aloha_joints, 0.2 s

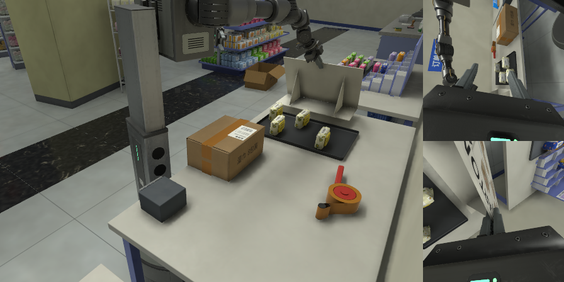R joints 88 0 -120 35 -53 -10 27, 811 -200 1068, 57 -24 -79, 82 30 49, 3. L joints 88 43 -117 64 -52 86 -78, 518 284 1133, -37 -89 -26, 9 24 -97, 66. Torso joints 901. Base. Camera -556 -1153 1494, 49 71 -49, 82 -57 0
[1.529, 0.754, -2.043, 1.112, -0.899, 1.493, -1.361, 0.60, 1.544, 0.002, -2.101, 0.604, -0.927, -0.181, 0.480, 0.03, 0.901, 0.000, 0.000, 0.000]

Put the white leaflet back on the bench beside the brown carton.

[1.529, 0.756, -2.043, 1.115, -0.900, 1.492, -1.361, 0.60, 1.638, 0.036, -2.058, 0.696, -1.003, -0.191, 0.497, 0.00, 0.901, 0.000, 0.000, 0.000]
